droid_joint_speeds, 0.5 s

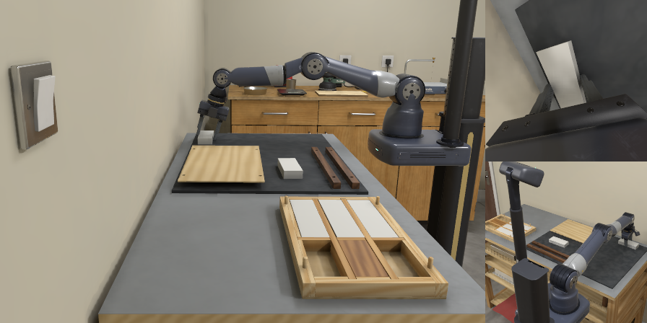R joints 0 81 12 0 71 90, 811 -1 34, 27 0 -96, -96 1 -27, 55. Torso joints 514. Base. Camera 706 1728 409, -2 -96 -27, -100 2 1

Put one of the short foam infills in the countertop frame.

[0.00, -0.33, 0.66, 0.00, -0.33, 0.00, 0.53, 0.000, 0.000, 0.000, 0.000]
